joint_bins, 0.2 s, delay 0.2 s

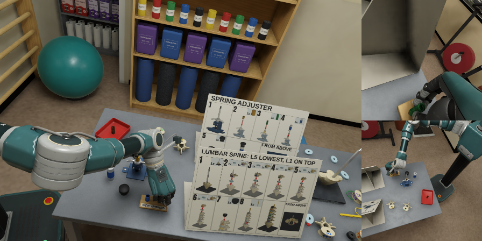R joints 93 37 -123 80 -116 78 -54, 616 -285 54, 0 1 -100, 31 -95 -1, 7, tips 15 34 124, 24 56 126, 6 57 125, -10 40 63, -21 39 57. Torso joints 667. Base. Camera 426 -710 846, 31 67 -67, 95 -27 16

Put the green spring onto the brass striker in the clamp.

141 130 133 139 135 143 127 0 128 128 128 128 128 128 128 128 128 128 128 127 127 128 127 128 128 128 128
